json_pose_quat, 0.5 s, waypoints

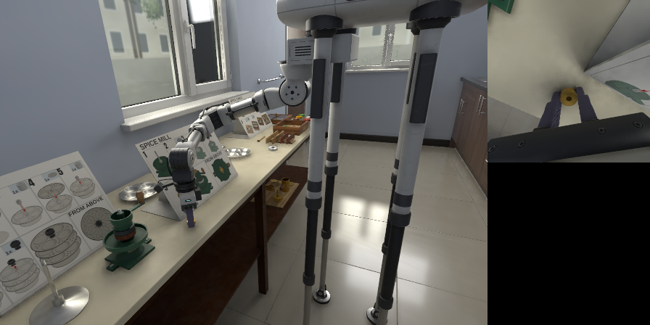R 463 421 15, 0 0 -100, 69 -72 0, 27. Base. Camera -82 1015 515, 45 -82 -36, -88 -46 -6
{"arm": {"position": [0.463, 0.421, 0.015], "rotation": [0.000, -0.927, -0.375, 0.001], "gripper": 0.027}, "base": [0.000, 0.000, 0.000]}

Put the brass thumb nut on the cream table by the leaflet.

{"arm": {"gripper": 0.044}}
